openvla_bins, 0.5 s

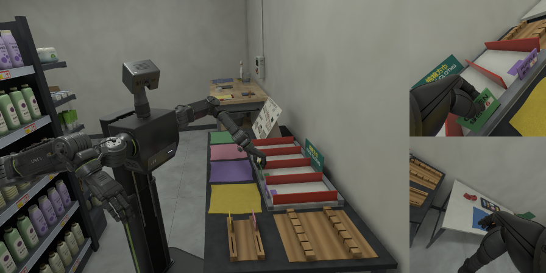R -230 195 675, 10 93 37, 85 12 -52, 81, tips 13 -10 103, 18 89 104, 3 90 105, -11 90 102, -24 88 86. L 303 171 1396, 13 97 23, -96 6 29, 0, tips 13 -34 104, 17 -46 106, 4 -43 105, -11 -39 102, -23 -40 91. Base. Camera 782, -10 -93 -37

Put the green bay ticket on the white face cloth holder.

128 128 128 128 128 128 255 128 128 128 128 128 128 128 128 128 128 128 128 128 128 128 128 130 128 126 135 126 0 128 128 128 128 128 128 128 128 128 128 128 128 128 128 128 128 128 128
